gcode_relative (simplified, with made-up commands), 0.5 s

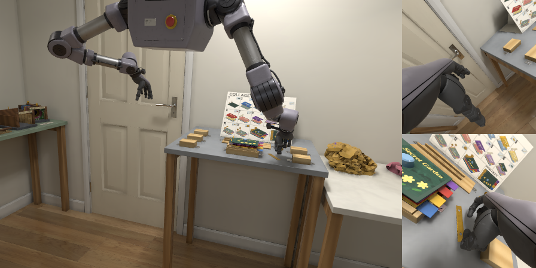R 350 -415 25, 1 1 -100, 98 21 1, 17, tips 16 24 109, 23 68 110, 5 44 74, -11 40 66, -27 38 59. L 291 343 216, 0 0 -100, -100 0 0, 96, tips 15 12 123, 26 -105 124, 5 -106 125, -16 -106 122, -40 -102 103. Base. Camera -931 -573 400, 89 40 -24, 42 -90 7

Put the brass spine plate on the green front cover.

T1 G91 G1 X0.3 Y4.2 Z-0.8 A-0.3 B0.5 C-29.3 S16.7
